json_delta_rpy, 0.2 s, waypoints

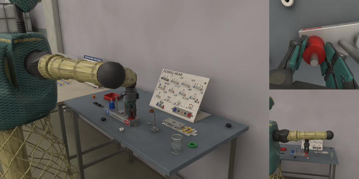R 500 -426 73, -1 1 -100, 47 88 0, 38. Base. Camera -378 -1515 668, 61 73 -30, 76 -65 -4

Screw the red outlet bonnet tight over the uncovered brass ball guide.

{"arm": {"position": {"x": 0.1, "y": -0.4, "z": -0.3}, "rotation": {"roll": -0.5, "pitch": -0.1, "yaw": -30.5}, "grip": 0.28}}
